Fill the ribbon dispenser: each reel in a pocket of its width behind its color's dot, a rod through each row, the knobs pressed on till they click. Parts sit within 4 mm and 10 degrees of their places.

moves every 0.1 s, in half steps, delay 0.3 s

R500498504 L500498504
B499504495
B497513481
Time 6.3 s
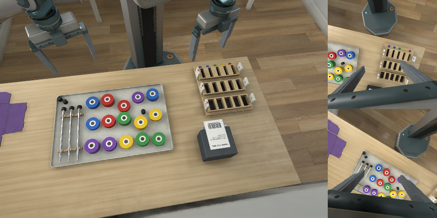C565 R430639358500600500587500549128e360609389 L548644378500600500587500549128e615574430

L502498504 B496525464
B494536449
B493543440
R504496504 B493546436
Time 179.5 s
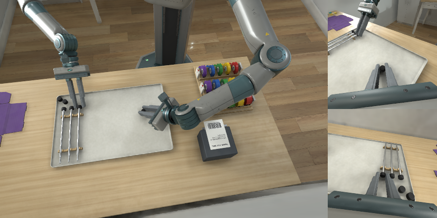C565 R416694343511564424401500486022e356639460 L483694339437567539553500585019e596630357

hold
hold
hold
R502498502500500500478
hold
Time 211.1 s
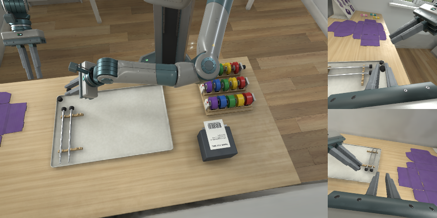C565 R383666357511564424401500485022e346616488 L412672352421561510486466593018e548647360

R597572439e527552395 L625484518560464504500
R572572455 L627490516560464504500
R551566470 L627492516560464504500
R529550484 L627494516560462504500
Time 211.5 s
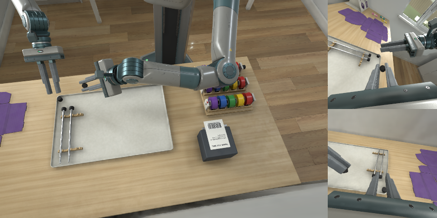C565 R400676346511565425401500485022e350623470 L430668355417554513471437572018e567653360

R515534494 L627492516560462504500e635528540
R506516499 L627492514560462504500e637520544
L629494515560464504500
L628494513560462506500
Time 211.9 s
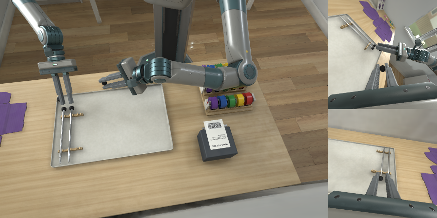C565 R406685342511564424401500485022e352630463 L450667357413548512460418541018e588659365

L627494514560462506500
L627494515560462506500
L628494513560464504500
L630494513558464503500
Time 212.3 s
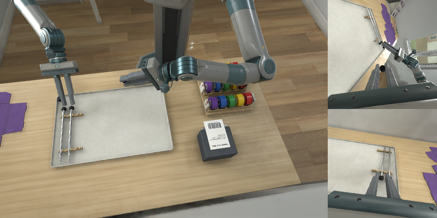C565 R407686342511564424401500485022e353630463 L468666359410543508457410508018e605661371

L630494513558464503500
L636496514557464501500e632440584
L644498513553464498500
L652502514550464494500
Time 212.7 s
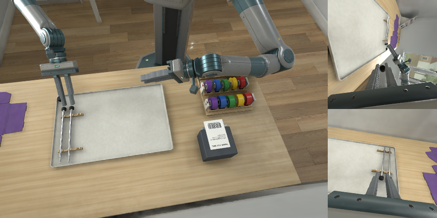C565 R407686342511564424401500485022e353630463 L488665360408539503462412470018e626660383

L660504516548466492500
L665506517544466489500
L669506517542468489500
L669506517543468487500
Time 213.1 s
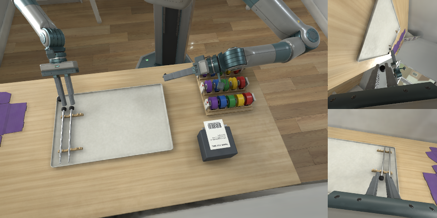C565 R407686342511564424401500485022e353630463 L514665363409541495472428436018e653643402

L669506517541468486500
L670506515541468486500e532302592
L672506516541468486500e517326594
L674506516543466487500e507358592
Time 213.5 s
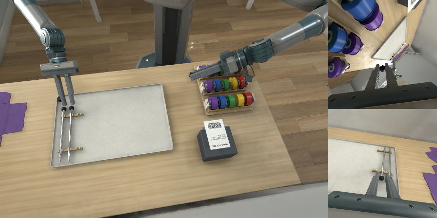C565 R407686342511564424401500485022e353630463 L541667366413549489481447417018e668614419

L675506518543466487500e501380591
L675510520543468487500e495402578
L673514522541472484500e490418561
L668524523537476482500
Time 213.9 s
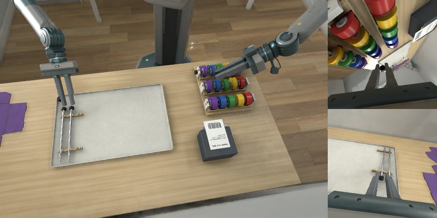C565 R407686342511564424401500485022e353630463 L568668368420558486494469405018e670588434

L661534522533480481500
L642548521529484482500
L618560519525488484500
L585572516518492487500
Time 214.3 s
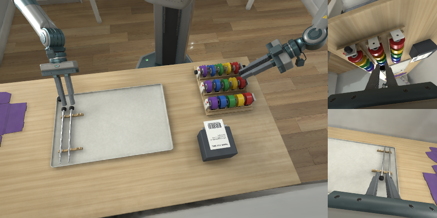C565 R407686342511564424401500485022e353630463 L595672371427567487507489401018e668575443

L553578513
L525570506
L512554504
L504532503
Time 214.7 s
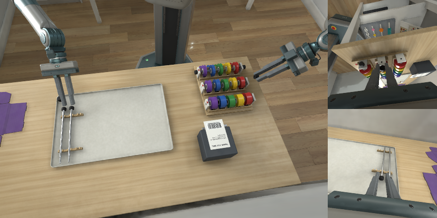C565 R407686341511564424401500485022e353630463 L611682373432573491512499401018e668576441

L501514504500500498500
L499504504
hold
hold
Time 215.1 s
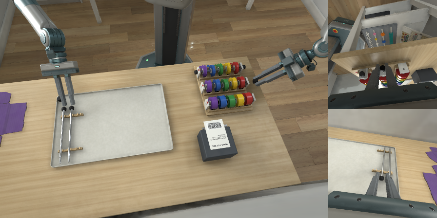C565 R407686341511564424401500485022e353630463 L613689373433574492512500401018e669579439

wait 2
L498498502
R495500503 L495500503
hold
L495500503
hold
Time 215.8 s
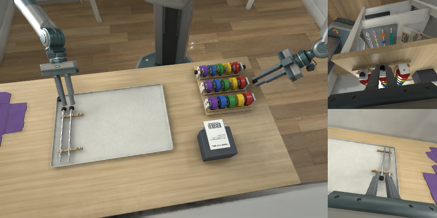C565 R407686341511564424401500485022e353630463 L613689373433574492512500401018e669579439

hold
hold
hold
R504500501
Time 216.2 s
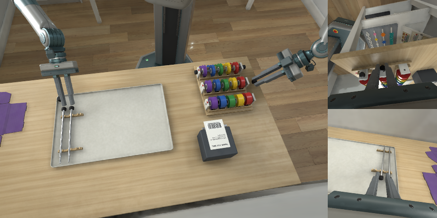C565 R406687342511564424401500485022e353630463 L612689373433574492512500401018e669580438

R508502499
R508506499
R506510499
R502512500
R500514502
R500514502
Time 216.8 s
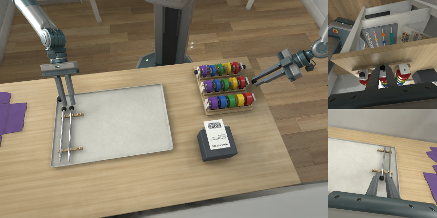C565 R407687341511564424401500485022e353631463 L612689373433574492512500401018e669580438

R500514502
R500514502
R500514502
R500514502
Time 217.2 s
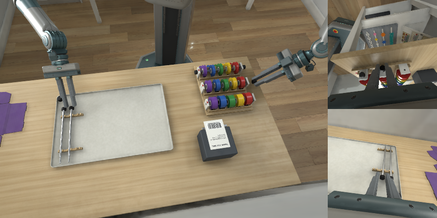C565 R408690341511564424401500485022e353633462 L612689373433574492512500401018e669580438

R500514502
R500514502
R500514502
R500512502
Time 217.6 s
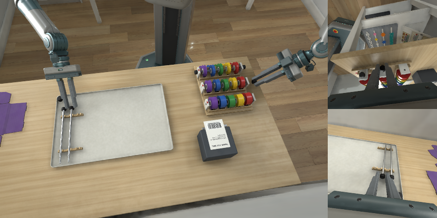C565 R408692341511564424401500485022e354634462 L612689373433574492512500401018e669580438

hold
R500498502
hold
hold
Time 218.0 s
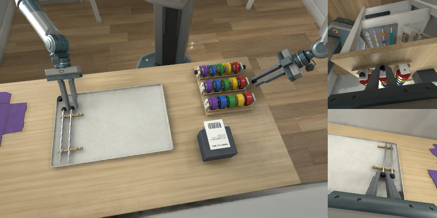C565 R408694341511564424401500485022e354635462 L612689373433574492512500401018e669580438

hold
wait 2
R500498502500500500478
hold
hold
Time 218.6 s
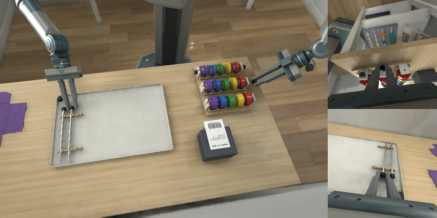C565 R408694341511564424401500485022e354635462 L612689373433574492512500401018e669580438

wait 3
R500490502
R501480504
R503458505
R508438503498498500500
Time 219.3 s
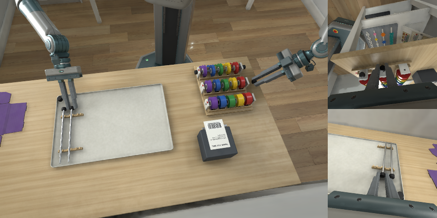C565 R408694341511564424401500486018e354635462 L612689373433574492512500401018e669580438

R521426505500490502500
R543420511500478502500
R572420518502462502500e494442487
R597426524502450502500e497438479
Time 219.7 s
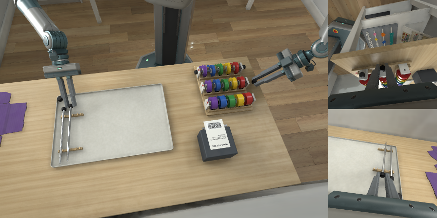C565 R408688341512564424401500485018e353633462 L612689373433574492512500401018e669580438

R615432529502442502500
R624442532502438502500
R628452533504436503500
R630464535504434503500
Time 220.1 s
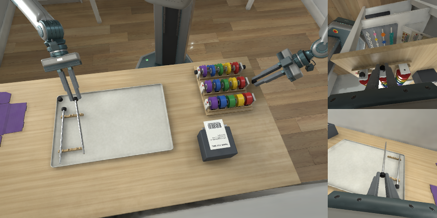C565 R422675344528566430408498462018e352623460 L612689373433574492512500401018e669580438

R628476535504434503500
R628488537504434503500
R625498539502434502500e536500425
R625504539502434500500
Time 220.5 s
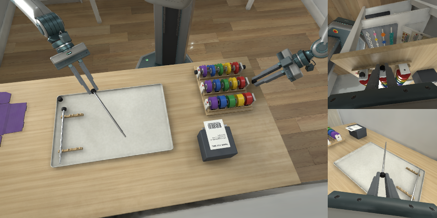C565 R442669349549568445427498432018e355617452 L612689373433574492512500401018e669580438

R623508540502434500500
R623508540504434503500
R621506540504436503500
R617506539502436502500
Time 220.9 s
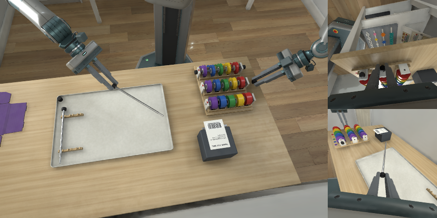C565 R460669354562569463451498413018e359617443 L612689373433574492512500401018e669579438

R601516537502444502500
R584530532502454500500
R557546523502468500500
R534556516500480500500e533534471
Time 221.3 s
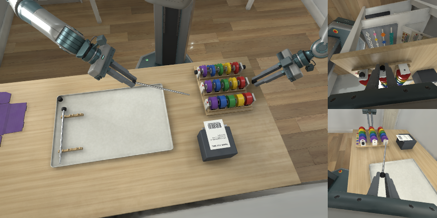C565 R481671361570571491488499401018e372622425 L612690373433574492512500401018e669579438

R515552508
R504540503
hold
R500510502
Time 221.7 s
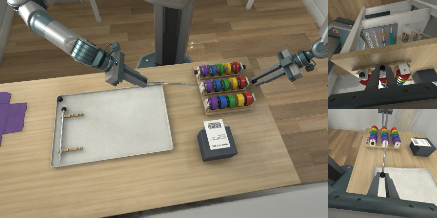C565 R488679364570571502503500400018e378627420 L612690373433574492512500401018e669579439

hold
hold
hold
hold
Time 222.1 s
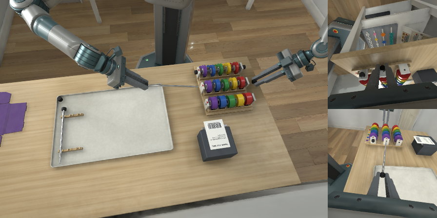C565 R489682363570571502503500400018e378629419 L612689373433574492512500401018e669579439

R500498500
R503498494500498500500
R507498495
R511498498
R512500500
R514500502
R514500502
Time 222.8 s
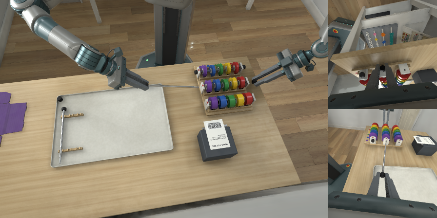C565 R489682363570571503504500400018e379629419 L612689373433574492512500401018e669579439

R514498502
R514500502
R514500502
R514500502
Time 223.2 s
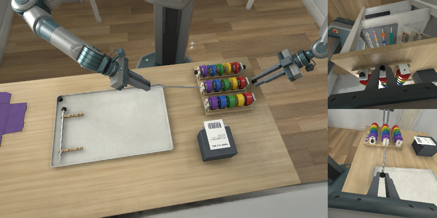C565 R492682363570571503504500400018e381629417 L612689373433574492512500401018e669579439

R514500502
R514500502
R514500500
R514500502
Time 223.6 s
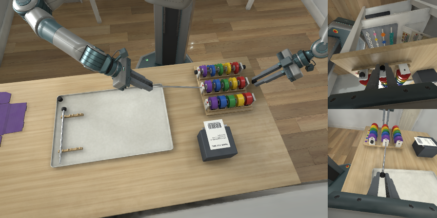C565 R494683363570571503504500400018e382629416 L612689373433574492512500401018e669579439

R514500502
R514500502
R514500502
R514498504
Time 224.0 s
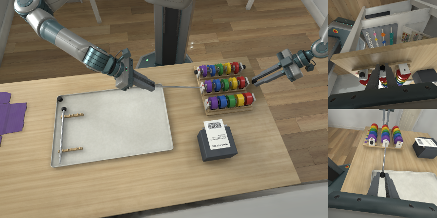C565 R496683362570571503505500400018e384630415 L612689373433574492512500401018e669579439

R514496504
hold
R506496503
hold
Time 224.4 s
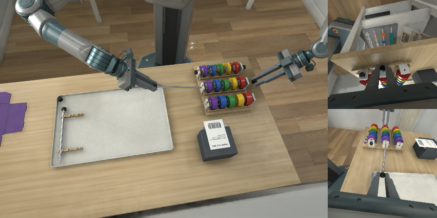C565 R499683363570571503504500400018e385630414 L612689373433574492512500401018e669579439

hold
hold
R504502501500498498500
R511506498501496496500
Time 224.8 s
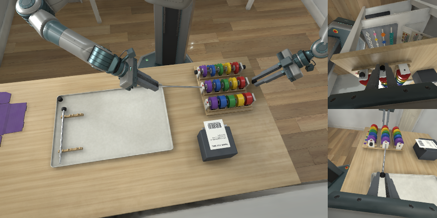C565 R500683363570571503504500400018e385629413 L612689373433574492512500401018e669579439

R524512492501492492500
R536516488500490488500
R551520486500488486500
R562520490500488486500
R574514496
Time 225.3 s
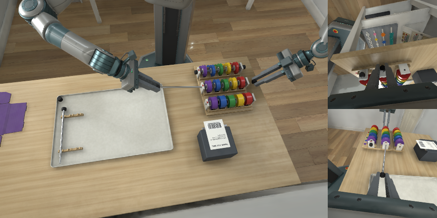C565 R503685361572569506508500400018e388633412 L612689373433574492512500401018e669579439

R581508503499494494500
R588502508e559500463
R589500512e561498463
R589498512
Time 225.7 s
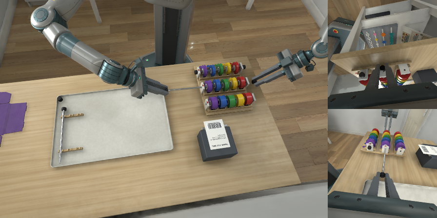C565 R514687360576565510513500401018e397639407 L612690373433574492512500401018e669579439

R583498513
R569498511
R549496510
R529496507
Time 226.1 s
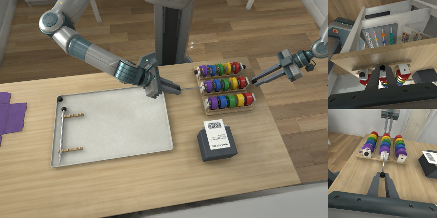C565 R528688362576565511514500401018e406638402 L612690373433574492512500401018e669579439

hold
hold
hold
hold
